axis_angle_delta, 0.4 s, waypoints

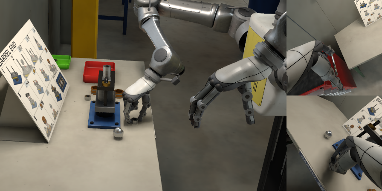R 521 9 16, 0 0 -100, 94 35 0, 12, tips 15 32 134, 17 73 135, 7 48 69, -11 46 61. L 417 531 319, 0 0 -100, -100 0 0, 104, tips 9 10 133, 25 -112 135, 7 -113 135, -11 -113 131. Base. Camera 725 1292 750, -16 -88 -44, -99 13 8

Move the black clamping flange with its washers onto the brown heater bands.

right position: 0.0 -0.1 2.0; gripper: 1.9; thumb: 0.0 -0.7 0.0; index: -0.1 0.4 0.0; middle: -0.1 -0.1 0.7; ring: 0.0 -0.2 1.0
left position: 0.0 0.0 0.0
base: 0.0 0.0 0.0
